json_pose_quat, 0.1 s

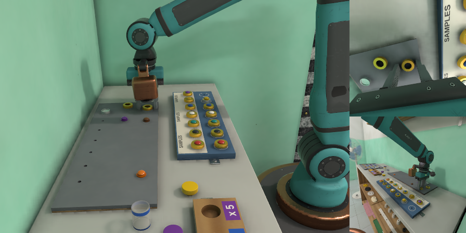R 637 36 25, 0 0 -100, -98 -18 0, 43. Camera 401 948 414, 14 -90 -42, -99 -15 -2
{"arm": {"position": [0.637, 0.036, 0.025], "rotation": [0.002, 0.770, -0.639, 0.000], "gripper": 0.043}}

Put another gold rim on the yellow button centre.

{"arm": {"position": [0.636, 0.036, 0.025], "gripper": 0.003}}
